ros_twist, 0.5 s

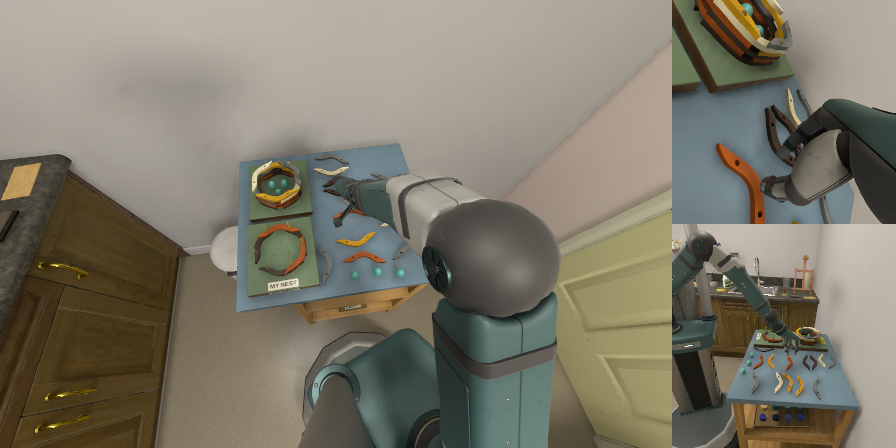R 201 583 64, 19 0 -98, 0 100 0, 15, tips 15 26 125, 15 68 126, 6 43 74. Base. Head 62 63. Camera -30 229 740, 21 40 -89, 88 -47 0

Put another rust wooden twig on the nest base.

twist: {linear: {x: 0.001, y: 0.002, z: -0.066}, angular: {x: 0.00, y: 0.00, z: 0.00}}
gripper: {position: 0.015}
thumb: {thumb_x: 0.000, thumb_y: 0.000, thumb_z: 0.000}
index: {index_x: 0.000, index_y: 0.000, index_z: 0.000}
middle: {middle_x: 0.000, middle_y: 0.000, middle_z: 0.000}
cmd_vel: {linear: {x: 0.000, y: 0.000}, angular: {z: 0.000}}
head: {pan: 0.00, tilt: 0.00}
